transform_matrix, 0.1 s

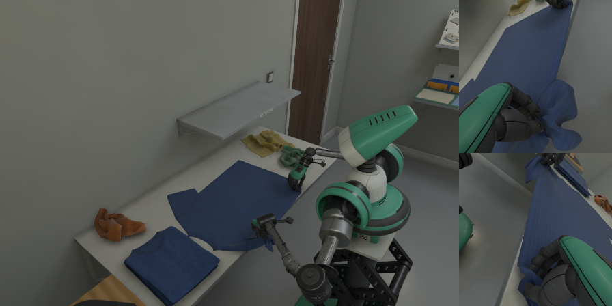R 430 -188 16, 1 1 -100, 14 99 2, 14, tips 15 28 124, 21 59 126, 4 56 125, -13 52 122, -28 55 109. L 353 255 51, 0 -1 -100, -71 71 0, 0, tips 16 -43 125, 22 -58 126, 5 -56 126, -12 -49 122, -27 -83 110. Base. Camera -223 1165 1170, 55 -65 -53, -77 -64 -2
right matrix: -0.990 0.142 0.007 0.430 0.142 0.990 0.014 -0.188 -0.004 0.015 -1.000 0.016; gripper: 0.014; thumb: 0.015 0.028 0.124; index: 0.021 0.059 0.126; middle: 0.004 0.056 0.125; ring: -0.013 0.052 0.122; little: -0.028 0.055 0.109
left matrix: -0.706 -0.708 -0.005 0.353 -0.708 0.707 -0.006 0.255 0.008 -0.001 -1.000 0.051; gripper: 0.000; thumb: 0.016 -0.043 0.125; index: 0.022 -0.058 0.126; middle: 0.005 -0.056 0.126; ring: -0.012 -0.049 0.122; little: -0.027 -0.083 0.110
base: 0.000 0.000 0.000

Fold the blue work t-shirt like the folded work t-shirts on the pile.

right matrix: -0.990 0.144 0.004 0.430 0.144 0.989 0.015 -0.186 -0.002 0.015 -1.000 0.014; gripper: 0.003; thumb: 0.015 0.034 0.124; index: 0.021 0.053 0.126; middle: 0.004 0.052 0.126; ring: -0.013 0.046 0.121; little: -0.028 0.050 0.109
left matrix: -0.707 -0.708 -0.006 0.354 -0.708 0.707 -0.005 0.255 0.008 0.000 -1.000 0.051; thumb: 0.021 -0.088 0.097; index: 0.020 -0.032 0.114; middle: 0.005 -0.040 0.118
